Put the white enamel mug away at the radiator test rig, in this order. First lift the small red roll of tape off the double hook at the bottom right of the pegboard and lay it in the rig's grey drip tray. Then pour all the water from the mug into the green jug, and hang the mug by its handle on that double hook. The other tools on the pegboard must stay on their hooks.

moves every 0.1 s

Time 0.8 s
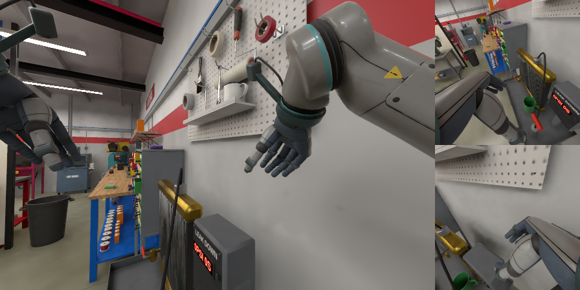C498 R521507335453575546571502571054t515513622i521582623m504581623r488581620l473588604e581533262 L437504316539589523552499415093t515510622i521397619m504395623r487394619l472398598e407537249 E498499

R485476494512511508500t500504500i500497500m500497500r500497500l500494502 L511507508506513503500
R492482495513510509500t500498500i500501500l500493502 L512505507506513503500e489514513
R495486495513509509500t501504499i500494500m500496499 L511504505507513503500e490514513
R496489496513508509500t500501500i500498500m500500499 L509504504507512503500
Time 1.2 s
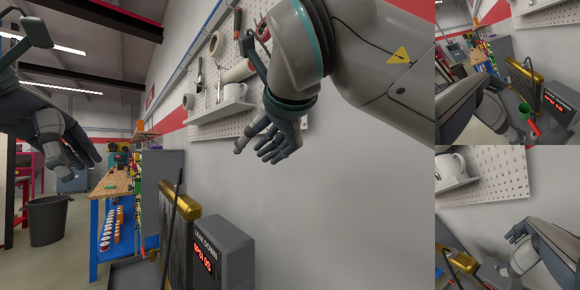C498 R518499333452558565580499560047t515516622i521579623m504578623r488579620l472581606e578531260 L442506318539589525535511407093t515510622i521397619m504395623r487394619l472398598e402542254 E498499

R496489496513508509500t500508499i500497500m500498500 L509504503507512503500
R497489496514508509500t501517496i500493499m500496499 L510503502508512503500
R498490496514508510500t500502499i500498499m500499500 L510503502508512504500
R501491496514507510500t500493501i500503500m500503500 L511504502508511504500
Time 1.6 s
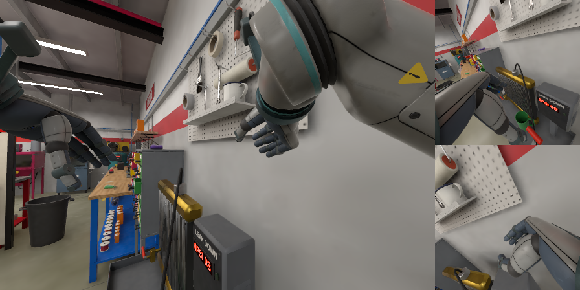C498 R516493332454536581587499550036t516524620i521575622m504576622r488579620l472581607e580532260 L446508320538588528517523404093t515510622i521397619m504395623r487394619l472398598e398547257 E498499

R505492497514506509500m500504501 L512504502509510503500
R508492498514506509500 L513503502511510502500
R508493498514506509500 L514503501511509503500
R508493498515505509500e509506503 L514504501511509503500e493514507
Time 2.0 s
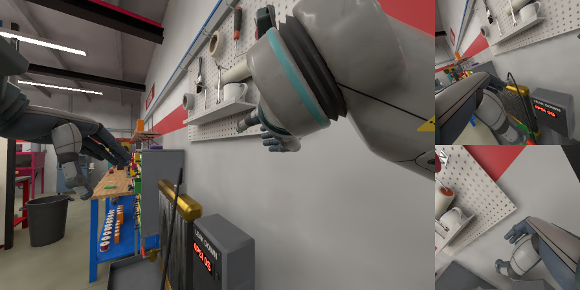C498 R520489331458511590591501542048t515517622i521579623m504579623r488579620l472581607e584534259 L452509321539585537502539408093t515510622i521397619m504395623r487394619l472398598e395552259 E498499

R508493498515505509500e508506504 L514504501511509502500
R509492500514506509500 L514504503511509502500
R508492500514506509500 L513504503511509503500
R509489501515505510500 L512504504511509503500
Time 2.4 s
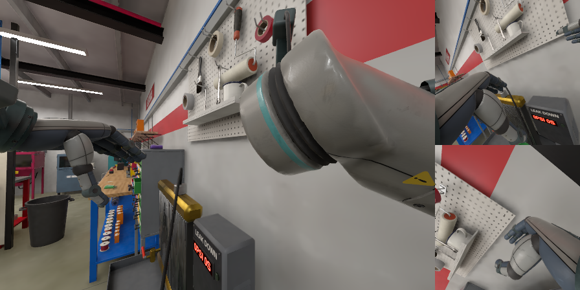C498 R524485331466486593593505535048t515517622i521579623m504579623r488579620l472581607e587535260 L458510322541579545488554417093t515510622i521397619m504395623r487394619l472398598e392558261 E498499

R510486503515504510500 L513504505511509503500
R512483506514503510500 L513505508511509503500
R512481509514502511500 L513505508511509503500
R512480509514502511500 L512504507510509502500
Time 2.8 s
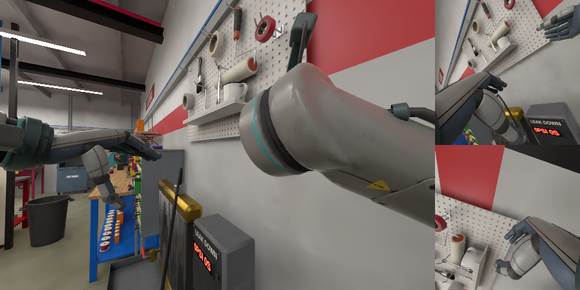C498 R529476334474461588593513534048t515517622i521579623m504579623r488579620l472581607e587537262 L463512325543573553475566429093t515510622i521397619m504395623r487394619l472398598e390564263 E498499

R511480508514502510500 L510504507510508502500e495510500
R509483507511502508500 L508504506509507502500e496506498
R506488504508501505500 L506503504506505502500
R504494502505501503500 L504501502503502501500
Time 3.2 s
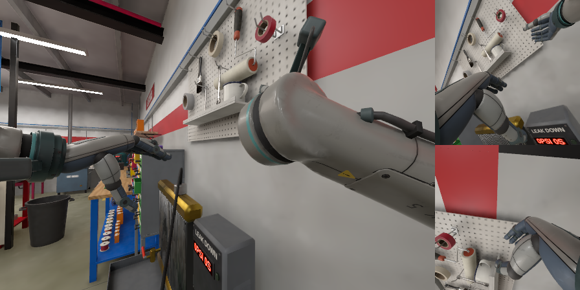C498 R533469336480446582592517534048t515517622i521579623m504579623r488579620l472581607e585537265 L467513328546568557467572440093t515510622i521397619m504395623r487394619l472398598e388567263 E498499

L502500501501501500500
hold
L499500500
hold
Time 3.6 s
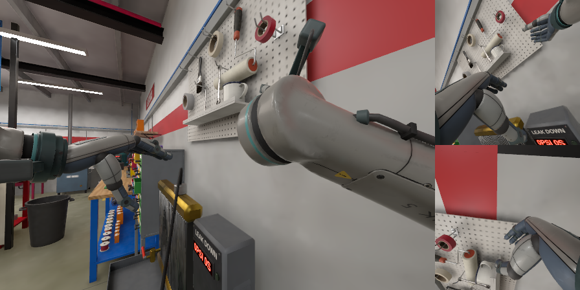C498 R533469336481445581593517534048t515517622i521579623m504579623r488579620l472581607e585537265 L467513328546568557466573440093t515510622i521397619m504395623r487394619l472398598e388567263 E498499

hold
R500499500
R500496500e500497502 L500496500e500497500
R500490500e500492502 L500490500e500491500
R500485500e501485501 L500485500e500485500
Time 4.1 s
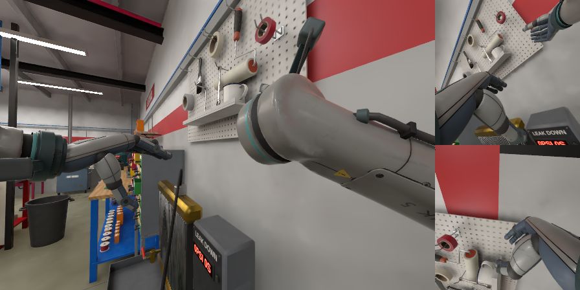C498 R533468336481445581593517534048t515517622i521579623m504579623r488579620l472581607e585537266 L467513328546568557467573440093t515510622i521397619m504395623r487394619l472398598e388567263 E498499

R500479500e500480500 L500480499e500480500
R500475500e498477500 L500475499e501477501
R500474500e498477499 L500473500e502475501
R500477500e499479499 L501477500e501478500
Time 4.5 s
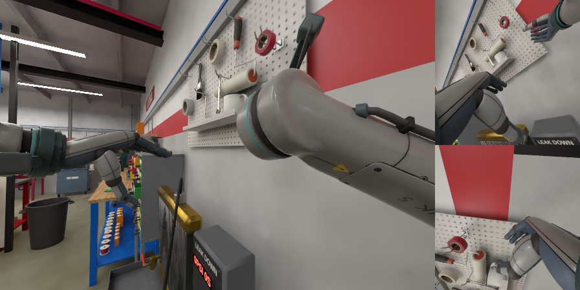C498 R533467336481445581593518534048t515517622i521579623m504579623r488579620l472581607e584537266 L467512328546568557467573440093t515510622i521397619m504395623r487394619l472398598e389566264 E498499

R500481500e501481500 L501481500e500481500
R500481500e501481500 L500481500e499481500
R501480500e501480500 L500480500e499480500
R500479500e501479500 L500479500e500480500
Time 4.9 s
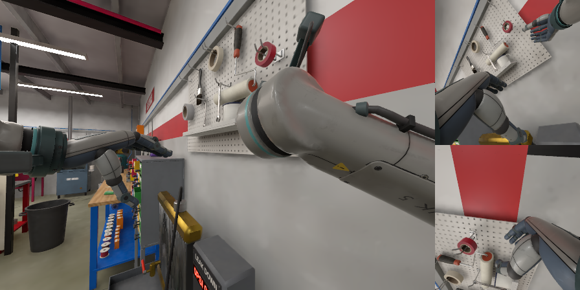C498 R533467336481445581593517534048t515517622i521579623m504579623r488579620l472581607e584537265 L467512328546568557467573440093t515510622i521397619m504395623r487394619l472398598e389566264 E498499

R500479500e501479500 L500479500e499479500
R500479500e500479500 L500479500e500479499
R500480500e500480500 L500480500e500480500
R500479500e500479500 L500479500e500480500
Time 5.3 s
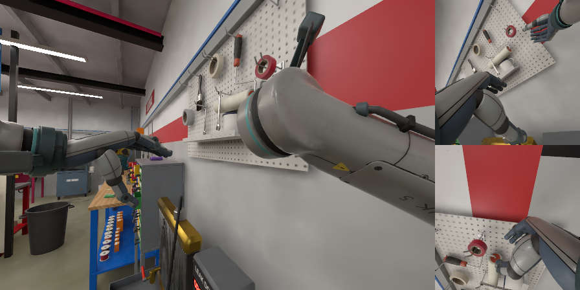C498 R533467336481445581593517534048t515517622i521579623m504579623r488579620l472581607e584537266 L467512328546568557467573440093t515510622i521397619m504395623r487394619l472398598e389566264 E498499

R500480500e501479500 L500480500e499480500
R500479500e501479500 L500479500e499479499
R500481500e501480500 L500481500e499481499
R500486500e503482500 L500486500e497484498
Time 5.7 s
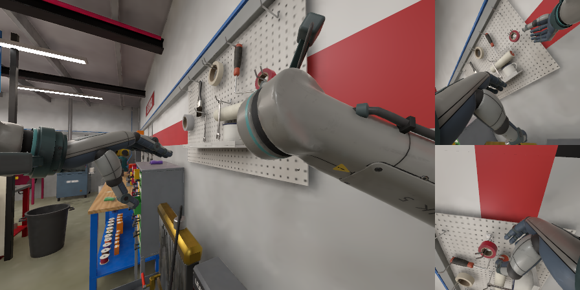C498 R533467336481445581593517534048t515517622i521579623m504579623r488579620l472581607e584537266 L467512328546568557467573440093t515510622i521397619m504395623r487394619l472398598e389566264 E498499

R500493500e503489500 L500493500
hold
hold
hold
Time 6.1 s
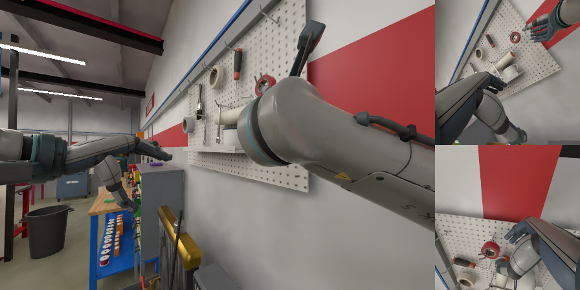C498 R533469336481445581593517534048t515517622i521579623m504579623r488579620l472581607e585537266 L467514328546568557467573440093t515510622i521397619m504395623r487394619l472398598e388567263 E498499

hold
L500499500
R501498502t500506500i500495500m500495500r500495500l500495501
R503496508
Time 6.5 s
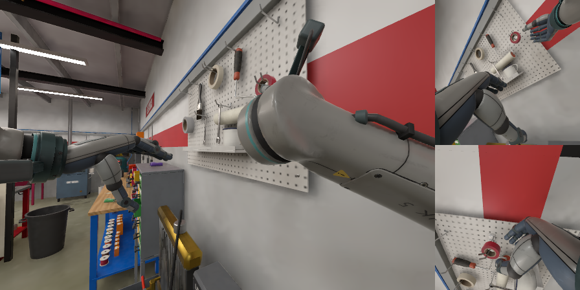C498 R533468337481445581593517534042t515519622i521577623m504577623r488577620l472578607e585537266 L467513328546568557467573440093t515510622i521397619m504395623r487394619l472398598e388567264 E498499

R506494516499499501500i500495500m500495500r500495500l500495501
R508491524i500498500m500499500r500496500l500497500
R509488528499500501500t500510497i500494499m500497499l500498500
R507487527500500501500t500503500i500497500m500498500
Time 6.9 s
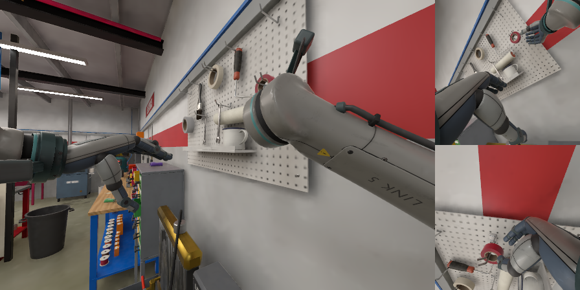C498 R536464346481446582592519534033t515525621i521572623m504573623r488572620l473574607e582538270 L467513328546568557467573440093t515510622i521397619m504395623r487394619l472398598e388567263 E498499

R503488522t500509498i500494499m500496499
R499490518t500499501i500501500m500499500
R498491513500500500500t500495501
R498494509
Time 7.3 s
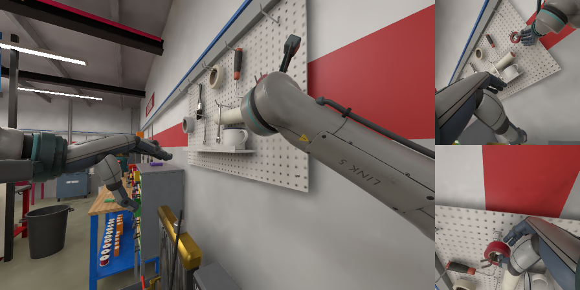C498 R536459355481446582592520534030t515526621i521571623m504571622r488572620l473574607e576538273 L467513328546568557467573440093t515510622i521397619m504395623r487394619l472398598e388567263 E498499

R498497504
hold
R500499500
hold
R500500500
Rt500505500i500498500m500496500r500494500l500492500
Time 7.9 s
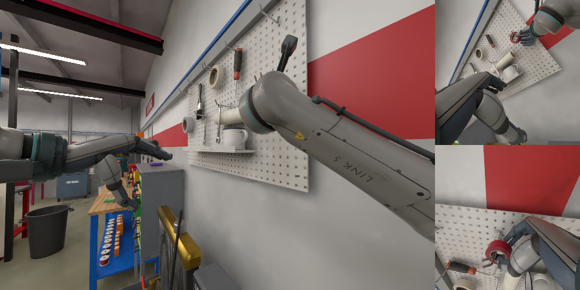C498 R536459355481446582592520534033t515523622i521571623m504571622r488572620l473574607e575537274 L467513328546568557467573440093t515510622i521397619m504395623r487394619l472398598e388567263 E498499

hold
Ri500498500m500496500r500494500l500493500
Rt500504500i500498500m500496500r500494500l500495500
Ri500498500m500496500r500494500l500496500
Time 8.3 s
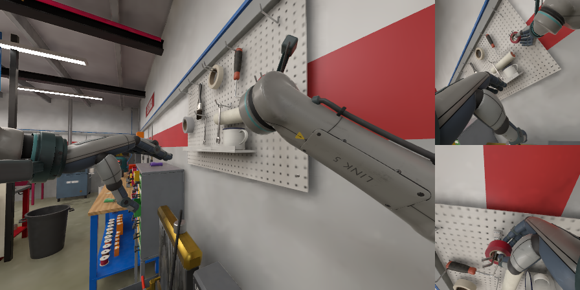C498 R536459355481446582592520534024t515529622i521569623m504566622r488564620l472565608e575537274 L467513328546568557467573440093t515510622i521397619m504395623r487394619l472398598e388567263 E498499

Rt500504500i500498500m500496500r500494500l500496500
Rt499504500i500498500m500496500r500494500l500497500
Rt499499500i500498500m500501500r500494500l500497500
Rt500501500i500502500m500499500r500499500l500500501
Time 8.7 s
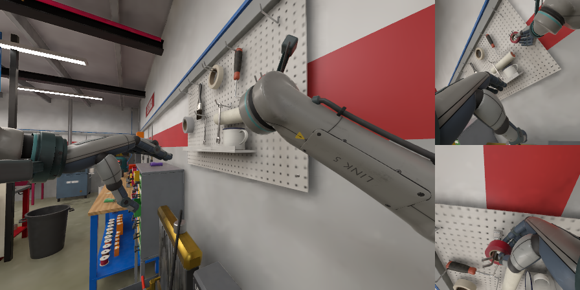C498 R536459355481446582592520534019t515531622i521566623m504563623r488556620l472560608e575537274 L467513328546568557467573440093t515510622i521397619m504395623r487394619l472398598e388567263 E498499

Rt501507498i500499500m500498499r500505500l500502500
Rt501513496i500496499m500496499
Rt501515495i500493499m500495498
R500499500t500512496m500493498
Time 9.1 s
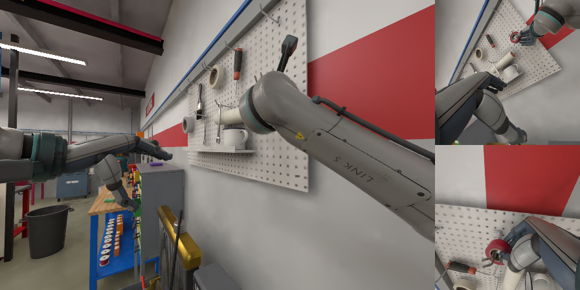C498 R536459355481446582592520534015t516534621i521565622m504564623r488561620l472562608e575537274 L467513328546568557467573440093t515510622i521397619m504395623r487394619l472398598e388567263 E498499

R499497499t500512496r500499500l500499500
R497494498i499494499m501492498
R494492497t500513495m501492497r500498500
R491491494l500499500
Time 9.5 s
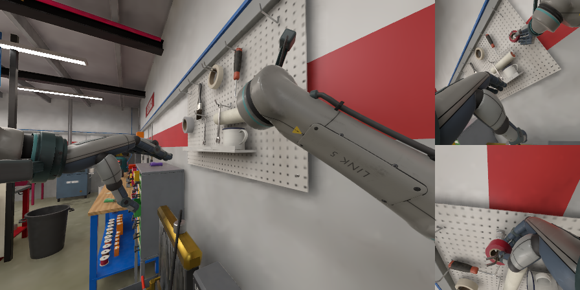C498 R535457355481446582592520534015t516534621i521565623m504563623r488560620l472561608e572536274 L467513328546568557467573440093t515510622i521397619m504395623r487394619l472398598e388567263 E498499

R486491491
R481493489
R475496486
R473503485498498500500
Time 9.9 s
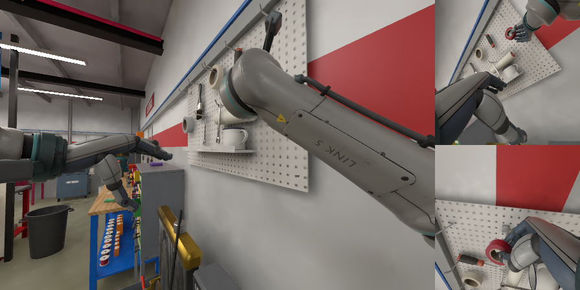C498 R527454350481446582592520534015t516534621i520565623m504563623r488559620l473561608e566533272 L467513328546568557467573440093t515510622i521397619m504395623r487394619l472398598e388567263 E498499

R471513486495496501500
R472526489491494501500
R474536492488492501500e507502501
R476542494486490501500e510505504
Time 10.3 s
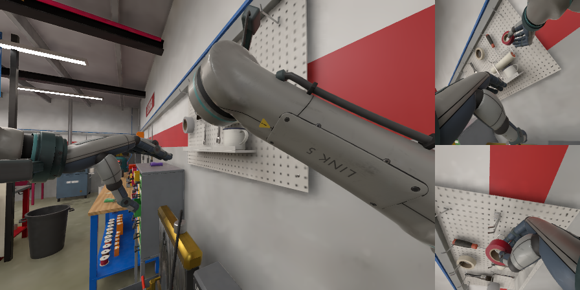C498 R515465345475456586588525539015t516534621i520565623m504563623r488559620l473561608e566532271 L467513328546568557467573440093t515510622i521397619m504395623r487394619l472398598e388567264 E498499

R476545496484489501500
R476545496484489501500
R475545496485489501500
R475545496485489501500
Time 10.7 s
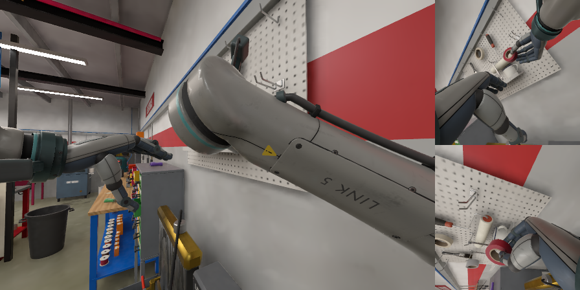C498 R503485343461475589581537546015t516534621i520565623m504563623r488559620l473561608e570535273 L467513328546568557467573440093t515510622i521397619m504395623r487394619l472398598e388567263 E498499

R475545496484489501500
R476545497484489501500
R476545497485489501500t499512496
R476544496485489501500
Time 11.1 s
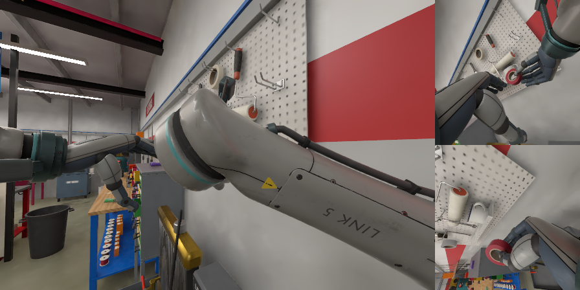C498 R492506341447494585572549549015t516534622i520565623m504563623r488559620l473561608e571539277 L467513328546568557467573440093t515510622i521397619m504395623r487394619l472398598e388567263 E498499

R476541495484489501500e498513517
R478535492485489501500e496512516
R480525488486490501500e496509511
R485516486488491501500
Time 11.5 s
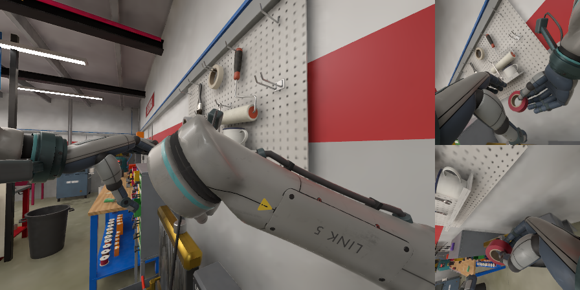C498 R482522337434511575564561547015t515534622i520564623m504563623r488559620l473561608e570543283 L467513328546568557467573440093t515510622i521397619m504395623r487394619l472398598e388567263 E498499

R490508488491493501500
R494503492495496500500
hold
R500500500499500500500
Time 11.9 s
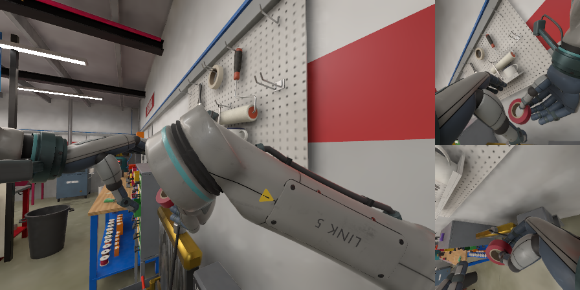C498 R479524334429517569560566545015t515534622i520564623m504563623r488559620l473561608e569544284 L467513328546568557467573440093t515510622i521397619m504395623r487394619l472398598e388567263 E498499

hold
hold
L503505504501499500500t500488500i500511503m500512500r500512500l500508504
L506510510
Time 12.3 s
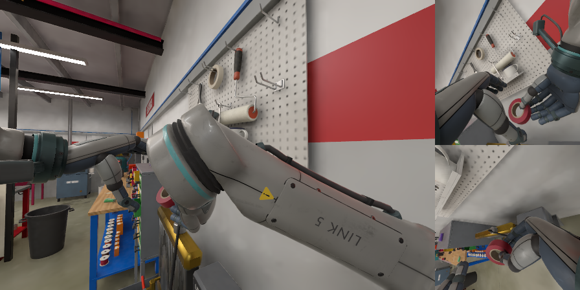C498 R479524334430517569560566545015t515534622i520564623m504563623r488559620l473561608e569544284 L467514328546568557467573440093t515507622i521399620m504398623r488398620l472400599e388567263 E498499

L510516516502498501500t500490500i500509503m500510500r500510499l500508504
L513519519503497502500t500493501m500502500
L512518517t500498500m500502500l501500500
L508512512501498501500t500494500i500505501l501500500
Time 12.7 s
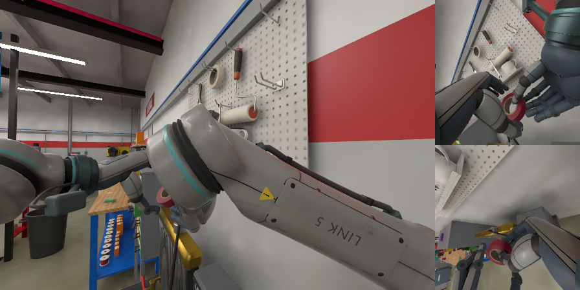C498 R479524334430517569560566545015t515534622i520564623m504563623r488559620l473561608e569544284 L472521336543567560467574441073t515496623i521408622m504407623r488408619l472408603e388569265 E498499

L504506506t500488499i500508501m500504500
Lt501486499i500508501m500504500l500501500
Lt500506500i500496500m500499500
Lt500510500i500493499m500498500
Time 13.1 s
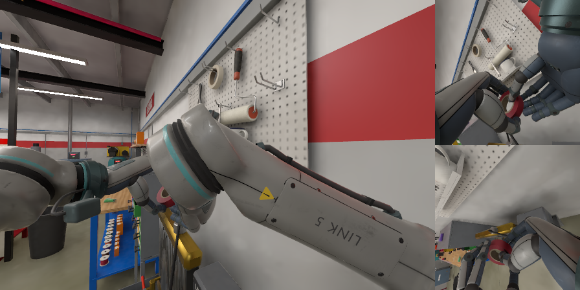C498 R479524334430517569560566545015t515534622i520564623m504563623r488559620l473561608e569544284 L473523337542567561468574441060t515487622i521414623m504411623r488408619l473408603e389569266 E498499

Lt500507500i500498500m500506500r500507500
Lt500499500i500502501m500501500r500508500l500506503
Lt500490500i500507501m500501500
Lt500490500i500509500m500505500r500506500l500501500
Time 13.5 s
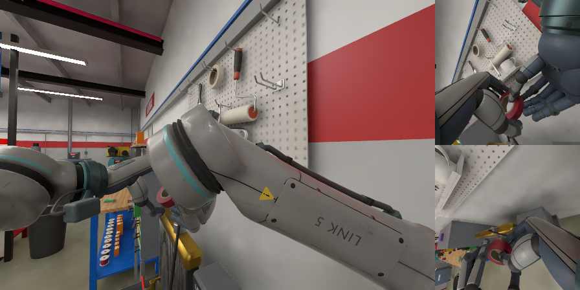C498 R479524334430517569560566545015t515534622i520564623m504563623r488559620l473561608e569544284 L473523337542567561468574441065t515492622i521413623m504412623r488415619l473413605e389569266 E498499

L500500500t500492500i500503500m500505500r500505500l500503501
Lt500502500i500496500m500505500l500504501
Li499500500m500501500r500502500l500507502
Lt500496499i499505500m500502499l500504501
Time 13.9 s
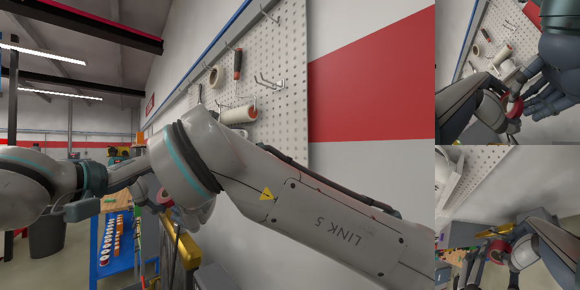C498 R479524334430517569560566545015t515534622i520564623m504563623r488559620l473561608e569544284 L473523337542567561468574441060t515489622i521413623m504416623r488420619l473416606e389569266 E498499

Lt501489498i500509500m500504499
Lt501487498i500508500m500505499
hold
Lt501486498i500510500m500508499r500504500l500503501
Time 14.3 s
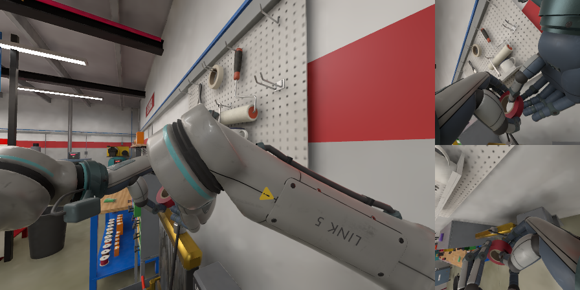C498 R479524334430517569560566545015t515534622i520564623m504563623r488559620l473561608e569544284 L473523337542567561468574441055t515487622i521417623m504417623r488420619l473419607e389569266 E498499

hold
hold
E505509
E517532
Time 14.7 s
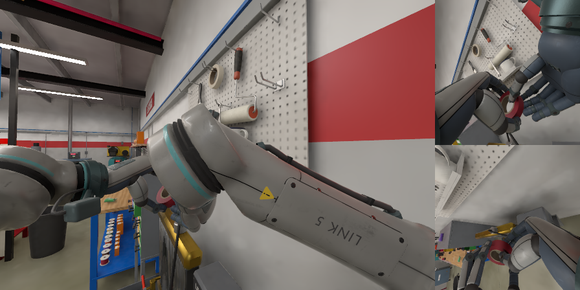C499 R479524334430517569560566545015t515534622i520564623m504563623r488559620l473561608e569544284 L473523337542567561467574441055t515487622i522418623m504417623r488424619l473422607e389569266 E498499

E533562
E545583
E546583
E534561
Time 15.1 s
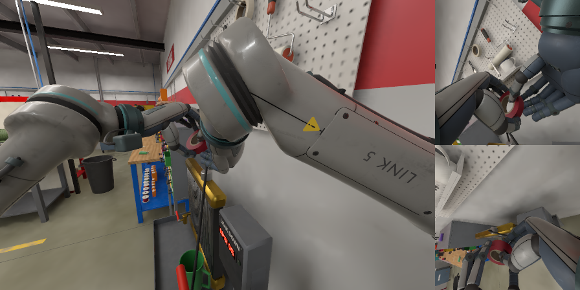C516 R497517335442517579567566534015t515534622i520564623m504563623r488559620l473561608e577537271 L491516340551567554458574447055t516487622i522418623m504417623r488424619l473422607e396562283 E507516

hold
hold
hold
hold
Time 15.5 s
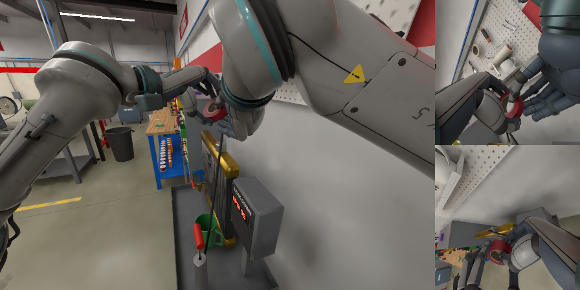C523 R504515335447517583569566530015t515534622i520564623m504563623r488559620l473561608e580534267 L499513340555567550455574450055t516487622i522418623m504417623r488424619l473422607e400560290 E511523

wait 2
Rt501511496i501496499
Rt500505499i500498500m500497499
Rt500499500i500501500m500501500
Rt500498500i499503500m500503500r500503500l500503500
Rt500496500i500505500m500504500r500505500l501505500
Rt500486499i500513500m500513499r500517500l500517499
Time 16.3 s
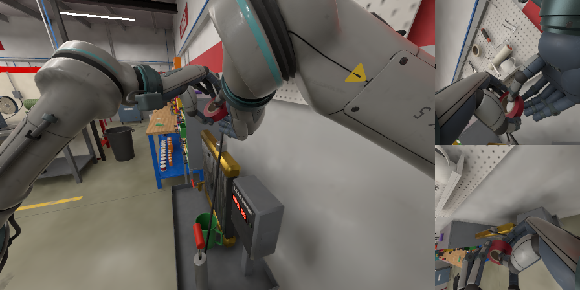C523 R504515335447517583569566530023t515530622i521569623m504567623r488563620l473565608e580534267 L499513340555567550455574450055t516487622i522418623m504417623r488424619l473422607e400560290 E511523

Rt500482500i500515500m500513500l498519498 Lt499486498i499509500m501507500
Rt500487500i500509500m500512500l500514498
Rm500506500r500508499
Ri500501500l501502500
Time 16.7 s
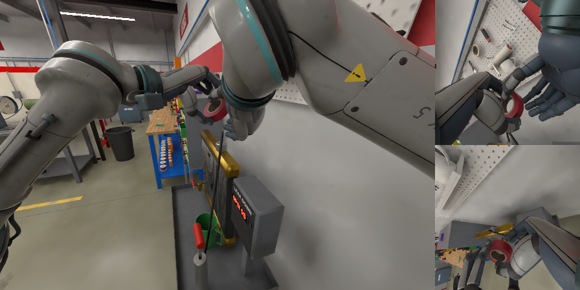C523 R504515335447517583569566530051t515515622i521580623m504581623r487579619l473582606e580534267 L499513340555567550455574450055t515487622i521418623m504417623r488424619l473422607e400560290 E511523

Rr500504500l500501500
R502499497
R505499493
R510496486
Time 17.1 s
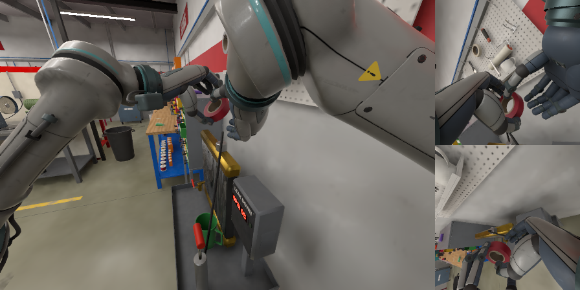C523 R505514334447517583569566530052t515514622i521581623m504582623r487582620l473583606e581534266 L499513340555567550455574450055t515487622i521418623m504417623r488424619l473422607e400560290 E511523

R515494480501500499500
R521490483502501497500 L498504502
R526486492503503495500 L495511506499500501500
R529481504504505492500 L488521513496499502500e493512498
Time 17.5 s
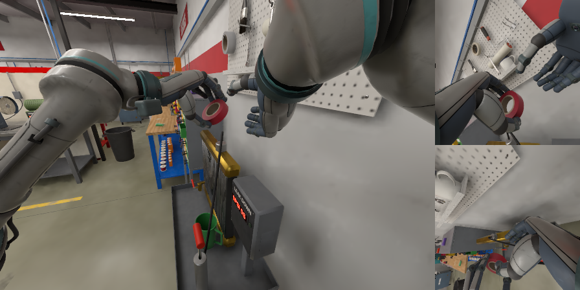C523 R515509328451517585573561530052t515514622i521581623m504582623r487582620l473583606e587533260 L497517342554568549454573449055t515487622i521418623m504417623r488424619l473422607e399561290 E511523

R533477514505506490500 L482532520495498503500e490516496
R533475520506506489500 L479538524494498503500e488517493
R534474522507507488500 L478541525493498504500e488517492
R533476523507507488500 L478542525493498504500
